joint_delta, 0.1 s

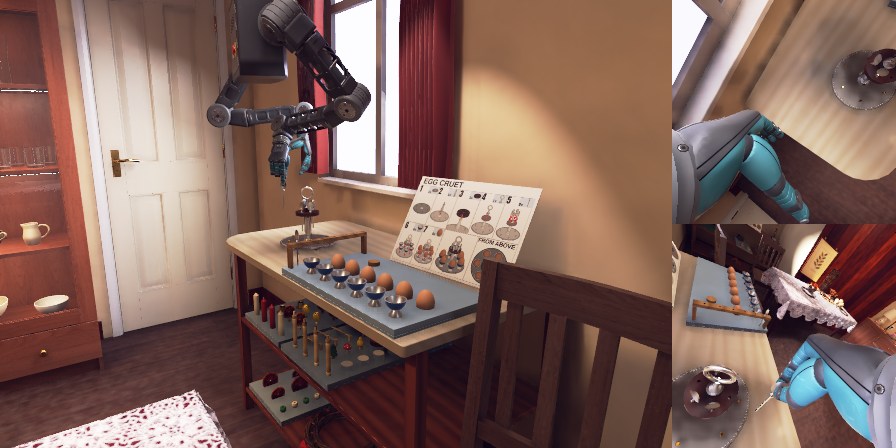R joints 46 1 -121 108 69 -101 -121, 55 -36 237, 0 0 -100, -42 -91 0, 0, tips 16 39 124, 19 52 126, 6 45 63, -10 43 56. L joints -39 19 -7 138 9 -104 12, 143 241 284, -70 11 -71, -71 5 70, 96, tips 15 12 123, 21 -106 124, 4 -106 125, -13 -107 122. Torso joints 714. Base. Camera -224 -1690 436, 27 94 -21, 96 -28 -1

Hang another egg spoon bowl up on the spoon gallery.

R501501501501500501499501t503512496i501486495m500500500r500500500 L500500500500501500500500t500500500i500500500m500500500r500500500 B500500500
